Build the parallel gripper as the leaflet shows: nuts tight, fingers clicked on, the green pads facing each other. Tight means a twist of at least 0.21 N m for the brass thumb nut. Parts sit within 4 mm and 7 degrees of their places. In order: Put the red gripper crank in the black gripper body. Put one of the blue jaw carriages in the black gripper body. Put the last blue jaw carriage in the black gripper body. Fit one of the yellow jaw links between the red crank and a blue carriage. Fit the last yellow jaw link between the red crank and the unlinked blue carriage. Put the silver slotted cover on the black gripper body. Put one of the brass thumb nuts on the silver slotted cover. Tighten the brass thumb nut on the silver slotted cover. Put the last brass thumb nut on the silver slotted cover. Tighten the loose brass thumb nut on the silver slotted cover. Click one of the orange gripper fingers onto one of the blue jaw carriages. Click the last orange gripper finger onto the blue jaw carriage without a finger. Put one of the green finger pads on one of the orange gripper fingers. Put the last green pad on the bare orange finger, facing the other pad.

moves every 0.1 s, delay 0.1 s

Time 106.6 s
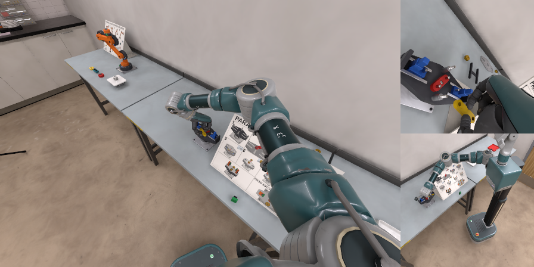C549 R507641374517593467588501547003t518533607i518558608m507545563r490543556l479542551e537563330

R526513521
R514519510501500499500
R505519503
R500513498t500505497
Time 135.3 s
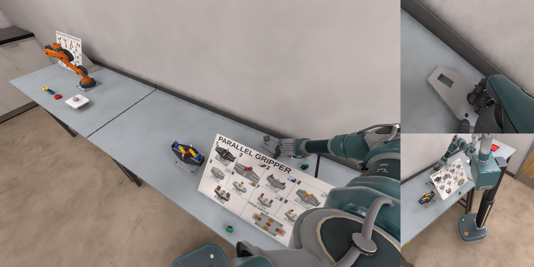C549 R606678365500600500553500585015t517526607i517569608m506544574r490540566l478540559e604565293

Rt500502498i501495498m500500499r500500499l501500500
Rm500500498r500501498l501500499
Ri501494498m500500497
Rt500504499r500501498l500500498
Ri501494498m500500498r500500498l500500498
Rt500505499i501493498m500500498
R499501499t500506498i501492497r500500498l500500499
Rt500507498m500500498l500500499
R499500498
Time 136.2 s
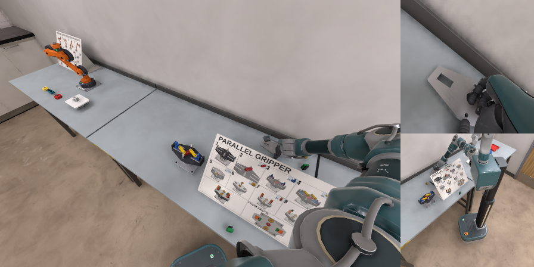C549 R606678365500600500553500585015t517526606i517568608m506544570r490541562l479540556e604565293

Rt501508497i502490496r499501499l500501499
hold
Rt501510497i502489496m500500499r500501499l500500499
hold
Rt501511496i502488495m500500498r500500499l501500499
hold
Rt501512496i502487494r500500499l500501499
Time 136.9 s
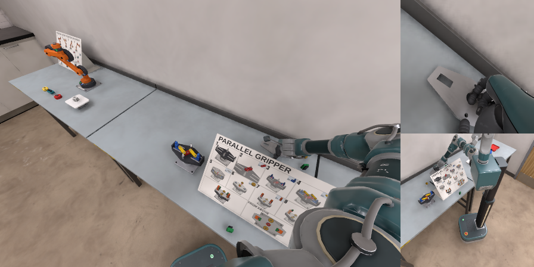C549 R606678364500600500553500585015t517526606i518568608m506544566r490542560l479540554e604565293

hold
Rt501514495i502486493m500500499r500501498l500500499
R499498499
R499488499t501515494i502485492
R499475500i502484492m501501499l500500499
R498457500t501516494m501501498r500500499l500501499
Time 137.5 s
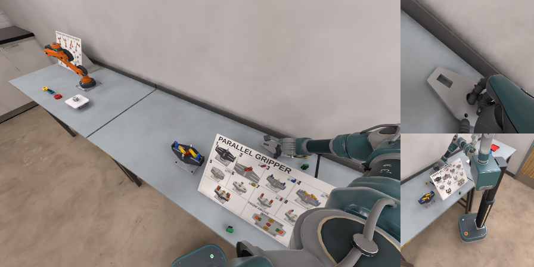C549 R606677364500600500553500585015t517526607i518568608m506544565r490543558l478541553e605564292

R496444500t502515494l500501499
R489439502t502517493i504483491r500501499
R479441504t502518492i504482490
R465450506r500500499
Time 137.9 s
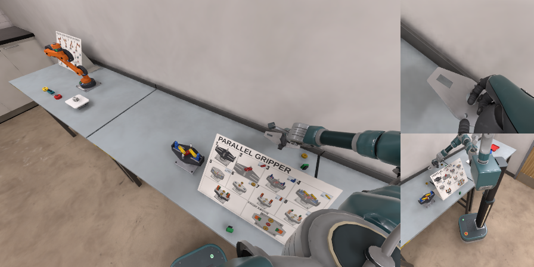C549 R603654365500600500553500585015t517526607i519567608m507545563r490543557l478542552e611558281

R455459507m500500499l500500499
R446472508500500499500
R441483509
R437493509
